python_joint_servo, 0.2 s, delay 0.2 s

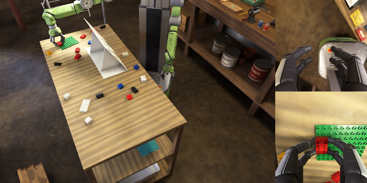R joints 60 63 2 17 150 102 -59, 388 -717 824, 1 5 -100, -84 54 2, 25, tips 18 -19 145, 18 22 145, -18 21 145, -18 -19 145. L joints 3 -32 25 65 161 68 -112, 248 207 503, 0 0 -100, 0 -100 0, 49, tips 18 33 146, 18 -33 146, -18 -33 146, -18 33 146. Torso joints 674. Base. Camera 1704 337 1865, -66 -19 -73, -26 97 -2
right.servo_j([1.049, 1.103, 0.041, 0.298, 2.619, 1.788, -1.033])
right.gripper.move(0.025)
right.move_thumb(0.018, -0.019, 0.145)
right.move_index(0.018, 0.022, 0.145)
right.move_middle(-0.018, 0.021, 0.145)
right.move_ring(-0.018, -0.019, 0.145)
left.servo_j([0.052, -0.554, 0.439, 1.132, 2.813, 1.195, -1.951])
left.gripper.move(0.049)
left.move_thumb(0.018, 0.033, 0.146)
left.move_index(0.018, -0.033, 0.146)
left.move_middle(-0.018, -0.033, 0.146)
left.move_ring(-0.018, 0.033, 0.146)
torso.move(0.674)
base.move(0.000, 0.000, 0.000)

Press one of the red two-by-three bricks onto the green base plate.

right.servo_j([1.049, 1.188, -0.102, 0.313, 2.634, 1.743, -1.014])
right.gripper.move(0.010)
right.move_thumb(0.018, 0.008, 0.132)
right.move_index(0.018, -0.017, 0.126)
right.move_middle(-0.018, -0.019, 0.124)
right.move_ring(-0.018, 0.019, 0.124)
left.servo_j([0.039, -0.560, 0.446, 1.141, 2.805, 1.208, -1.940])
left.gripper.move(0.050)
torso.move(0.671)
